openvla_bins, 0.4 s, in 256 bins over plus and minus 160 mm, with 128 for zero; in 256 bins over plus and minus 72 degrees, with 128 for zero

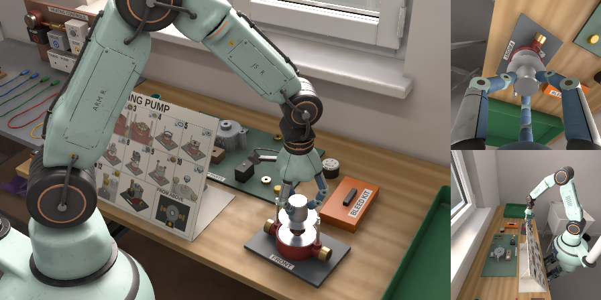R 155 113 1162, 7 80 59, 65 -49 59, 37, tips 0 -26 146, 23 13 146, -23 13 146. Base. Camera 936, -7 -80 -59

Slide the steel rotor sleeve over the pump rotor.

129 142 139 128 128 128 39 128 128 128 128 128 128 128 128 128 128 128 128
